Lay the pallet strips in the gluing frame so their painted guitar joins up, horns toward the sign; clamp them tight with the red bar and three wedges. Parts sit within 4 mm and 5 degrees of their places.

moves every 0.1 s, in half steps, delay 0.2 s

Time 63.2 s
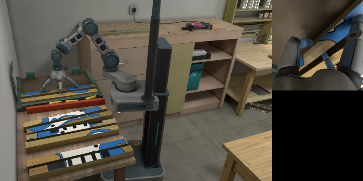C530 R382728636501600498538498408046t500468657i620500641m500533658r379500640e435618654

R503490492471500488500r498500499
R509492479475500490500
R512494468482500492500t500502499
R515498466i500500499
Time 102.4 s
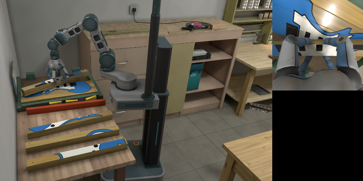C530 R374714653500600500400500507062t500459656i540500657m500540657r460500657e436611656

R481498551500534500500i461501481r539501481
R491498526500516500500i461501481r539501481
R497496508i461501481r539501481
Ri461501481r539501481
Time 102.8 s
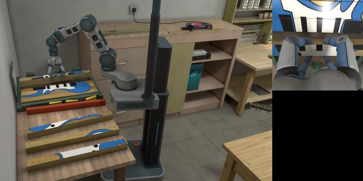C530 R368715666500600500407500538062t500459656i540500657m500540657r460500657e431614662

Ri461501481r539501481
Ri461501481r539501481
Ri461501481r539501481
Ri461502481r539502481
Ri461502480r539502481
Ri461502480r539502481
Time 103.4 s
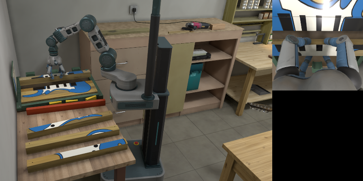C530 R368715667500600500407500538062t500459656i540500657m500540657r460500657e431614662

R500498500500502500500i461502481r539502481
Ri461502481r539502481
Ri461502481r539502481
R499506498498500501500i461502481r539502481
R497522497498500504500i461502481r539502481
R496534498498500507500i461502481r539502481
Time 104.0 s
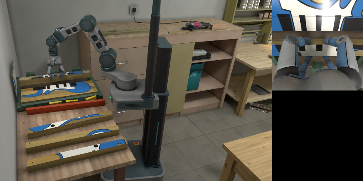C530 R368715667500600500408500539062t500459656i540500657m500540657r460500657e431614662

R499536498i461502481r539502481
R503528500497500503500i461502481r539502481
R511520504498500501500i461502481r539502481
R514514507500500500500i461502481r539502481
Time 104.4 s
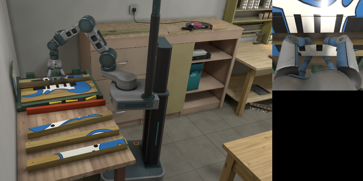C530 R367722666497600499408497539062t500459656i540500657m500540657r460500657e429616663

R511514504502500496500t500523492i461502481r539502481
R500518500503500495500i461502481r539502481
R497518500503500495500i461502481r539502481
R499514498t500512497i479501493m500479493r521501493
